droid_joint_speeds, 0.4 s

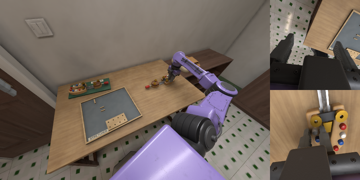R joints 138 100 45 78 -62 -110 -57, 376 -670 52, 0 0 -100, 96 -28 0, 22. L joints 142 9 18 57 16 -107 43, 600 239 317, 0 0 -100, 0 -100 0, 94. Torso joints 640. Base. Head -39 49. Camera 111 -50 594, 51 -41 -75, -63 -78 0

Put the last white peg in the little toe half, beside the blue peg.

[0.01, -0.01, 0.13, 0.01, 0.09, -0.21, 0.11, 0.76, 0.00, 0.00, 0.00, -0.01, 0.00, 0.00, 0.00, 0.00, 0.000, 0.000, 0.000, 0.000, 0.00, 0.00]
